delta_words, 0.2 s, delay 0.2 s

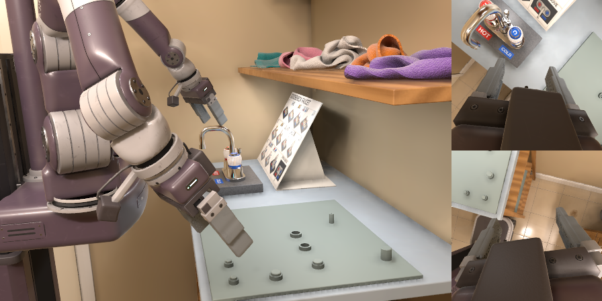R -23 236 577, 47 83 29, 53 -1 -85, 94. L -46 180 1286, 41 85 33, 62 0 -78, 70. Base. Camera 423, -1 21 98, 100 6 0

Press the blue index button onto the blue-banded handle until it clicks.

R right 1 away 1 L right 1 down 2 near 1 tipaway 0 B500500500
